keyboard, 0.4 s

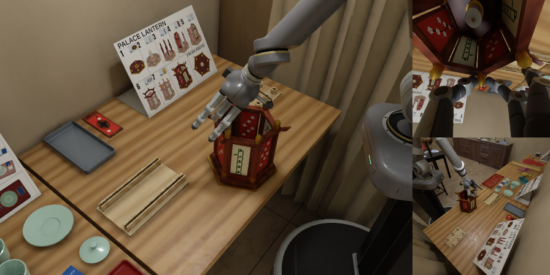R 54 749 891, -43 88 20, -46 -2 -89, 14, tips 0 -19 175, 30 95 176, 0 18 177, -30 101 174. Base. Camera 969, 1 69 72, 100 -2 0

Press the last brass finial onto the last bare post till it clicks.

> r1 z8 thumb 0 -25 9 middle 0 36 16
